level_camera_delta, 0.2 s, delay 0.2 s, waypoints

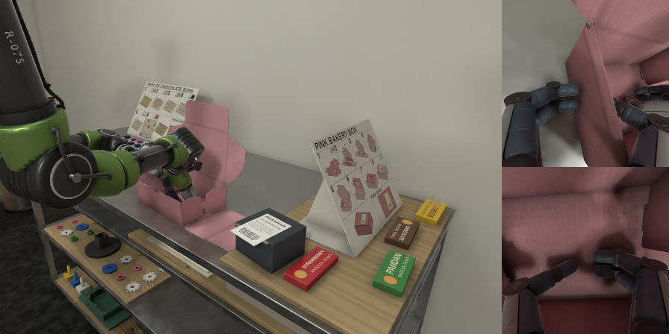R -185 459 856, 12 98 16, 76 2 -65, 20, tips 0 -19 130, 12 18 131, -12 18 130. L -265 432 966, 72 69 8, 45 -39 -80, 25, tips 0 26 129, 12 -16 129, -12 -17 130. Base. Camera 463, 1 35 94, 100 -2 0

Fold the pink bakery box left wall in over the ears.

R500511499500500500503t500499502i500500500m500502506 L502501502499501500483t500488494i500507497m500508497 B500500500
